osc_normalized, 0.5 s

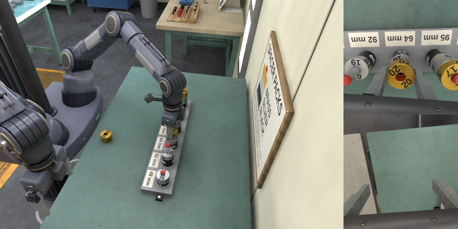R 311 -432 1062, 0 0 -100, 0 100 0, 110. L 548 -58 954, 0 0 -100, 12 99 0, 44. Base. Camera 670 -739 1666, -13 73 -67, 98 19 1

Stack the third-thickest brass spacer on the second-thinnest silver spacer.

[0.000, 0.000, 0.000, 0.000, 0.000, 0.000, -1.00, 0.002, 0.000, -0.144, 0.002, 0.004, -0.014, -0.17, 0.000, 0.000, 0.000]
